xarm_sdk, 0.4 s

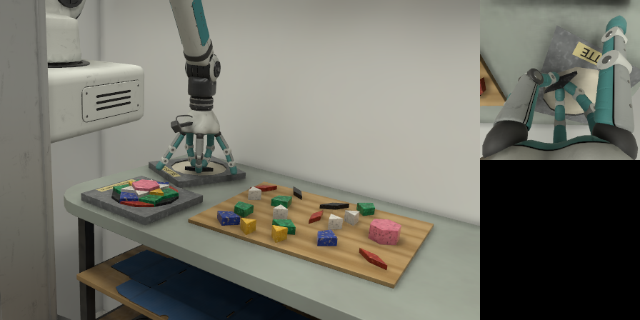R 663 55 43, 0 0 -100, 90 44 0, 15, tips 0 -16 147, 98 -32 141, 9 12 146, -9 13 147, -89 -29 145. Base. Camera -445 -509 416, 89 36 -27, 39 -92 7
arm.set_servo_cartesian([663.3, 54.7, 42.7, -180.0, 0.2, 116.4])
arm.set_gripper_position(83)
arm.move_thumb(0.0, -15.9, 146.7)
arm.move_index(98.2, -32.2, 141.1)
arm.move_middle(9.0, 12.3, 146.2)
arm.move_ring(-9.5, 12.9, 146.6)
arm.move_little(-89.2, -28.9, 145.5)
base.move(0.0, 0.0, 0.0)

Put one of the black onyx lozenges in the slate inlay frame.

arm.set_servo_cartesian([661.1, 53.9, 35.3, -180.0, 0.2, 116.4])
arm.set_gripper_position(4)
arm.move_thumb(0.0, -10.4, 144.2)
arm.move_index(99.5, -32.7, 139.8)
arm.move_middle(8.5, 8.8, 144.7)
arm.move_ring(-8.0, 8.4, 144.6)
arm.move_little(-89.6, -28.9, 145.2)
base.move(-0.3, -0.2, 0.0)
